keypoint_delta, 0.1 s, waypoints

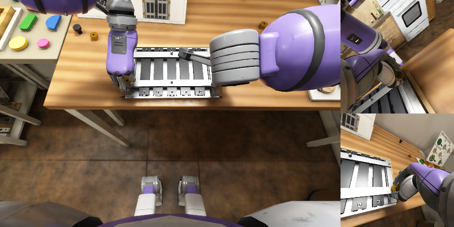R 138 382 256, 0 100 0, 53 0 85, 20, tips 16 29 124, 24 63 125, 7 64 125, -10 43 56. L -127 382 252, 0 100 -1, 12 1 99, 20, tips 15 -27 124, 24 -62 126, 5 -61 125, -10 -43 55. Base. Head 0 69. Camera 433, 0 93 36, 100 0 0

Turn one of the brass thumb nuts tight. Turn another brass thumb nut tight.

R499500500498499494502500502t500500500i499502500m500501500r500500500 L499500500500500505501500496t500500500i500498500m500498500r500501501 B500500500 E500498
